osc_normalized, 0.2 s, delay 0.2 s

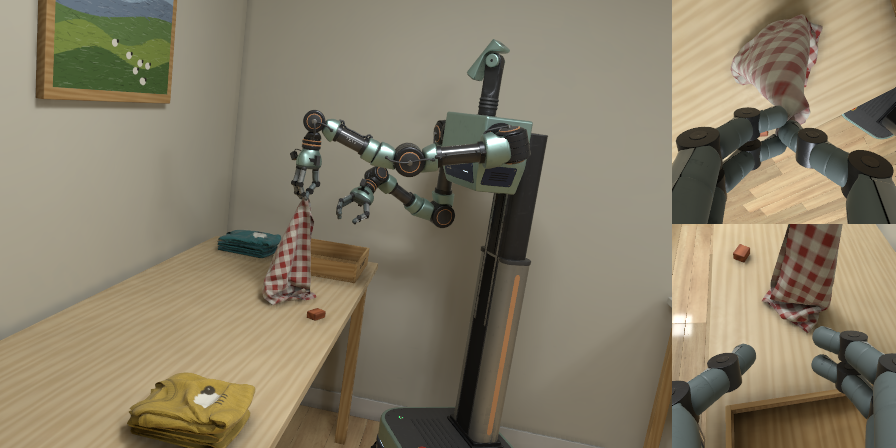R 467 -116 239, 55 58 -60, 81 -53 24, 41, tips 0 -30 145, 12 29 147, -12 29 147. L 673 80 335, 1 0 -100, -86 -50 -1, 0, tips 0 5 142, 12 -6 144, -12 -5 144. Base. Camera 1086 2003 646, -26 -95 -19, -96 24 12

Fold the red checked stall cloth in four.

[0.000, 0.003, 0.000, 0.000, 0.000, 0.000, 0.34, 0.000, 0.000, 0.000, 0.000, 0.000, 0.000, 0.000, 0.000, 0.000, 0.000, 0.005, 0.000, 0.000, 0.000, 0.000, 1.00, 0.000, 0.000, 0.000, 0.000, 0.000, 0.000, 0.000, 0.000, 0.000, 0.014, 0.141, -0.041]
